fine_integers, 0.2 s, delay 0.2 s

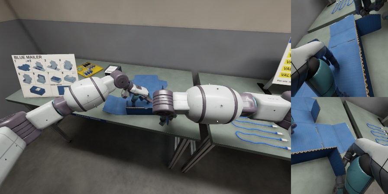R 554 -123 47, -8 7 -99, 66 -74 -11, 14, tips 24 36 133, 25 85 135, 8 54 93. L 709 25 22, 1 0 -100, -35 94 0, 53, tips 20 -6 153, 22 -104 154, 9 -54 91. Base. Camera 200 0 583, 72 0 -70, 0 -100 0
55417,-12309,4666,-28434,-10895,730,1354,2404,3555,13332,2526,8493,13506,842,5407,9277,70875,2468,2231,-5577,30794,2,5261,2024,-602,15329,2243,-10376,15394,874,-5430,9093,0,0,0

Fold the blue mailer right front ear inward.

55699,-12947,5666,-28392,-10925,799,932,2399,3482,13354,2429,7602,13360,844,5417,9235,70984,2711,448,-5697,30840,397,5142,2114,-910,15333,2171,-10607,15446,875,-5431,9106,2,-2,1
